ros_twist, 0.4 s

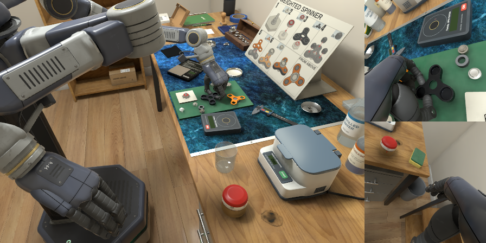R 267 -471 187, 0 0 -100, 94 -34 0, 96, tips 15 -12 123, 21 106 124, 4 106 125, -13 107 122, -28 104 102. L 597 82 11, -1 0 -100, -59 81 0, 10, tips 18 -29 106, 18 -64 108, 6 -43 64, -10 -40 57, -21 -41 52. Base. Camera 429 -732 594, 3 76 -65, 100 -9 -5

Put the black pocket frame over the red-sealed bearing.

right_twist: {linear: {x: 0.000, y: 0.000, z: 0.000}, angular: {x: 0.00, y: 0.00, z: 0.00}}
right_gripper: {position: 0.096}
right_thumb: {thumb_x: 0.000, thumb_y: 0.000, thumb_z: 0.000}
right_index: {index_x: 0.000, index_y: 0.000, index_z: 0.000}
right_middle: {middle_x: 0.000, middle_y: 0.000, middle_z: 0.000}
right_ring: {ring_x: 0.000, ring_y: 0.000, ring_z: 0.000}
right_little: {little_x: 0.000, little_y: 0.000, little_z: 0.000}
left_twist: {linear: {x: -0.055, y: 0.044, z: 0.047}, angular: {x: 0.00, y: 0.00, z: 0.00}}
left_gripper: {position: 0.000}
left_thumb: {thumb_x: 0.000, thumb_y: 0.000, thumb_z: 0.000}
left_index: {index_x: 0.000, index_y: 0.000, index_z: 0.000}
left_middle: {middle_x: 0.000, middle_y: -0.003, middle_z: -0.001}
left_ring: {ring_x: 0.000, ring_y: 0.000, ring_z: 0.000}
left_little: {little_x: 0.000, little_y: 0.000, little_z: 0.000}
cmd_vel: {linear: {x: 0.000, y: 0.000}, angular: {z: 0.000}}
